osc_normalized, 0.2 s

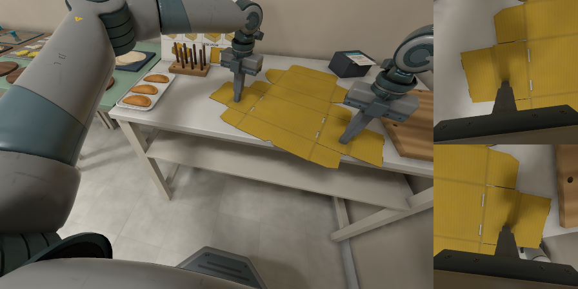R 557 -287 15, 0 0 -100, -35 -94 0, 0. L 691 66 15, 1 0 -100, -35 -94 0, 0. Base. Camera 128 16 409, 62 15 -77, 23 -97 0

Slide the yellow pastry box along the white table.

[0.103, -0.011, 0.000, 0.002, -0.001, 0.185, 1.00, -0.160, 0.058, 0.001, -0.001, -0.003, 0.172, 1.00, 0.000, 0.000, 0.000]
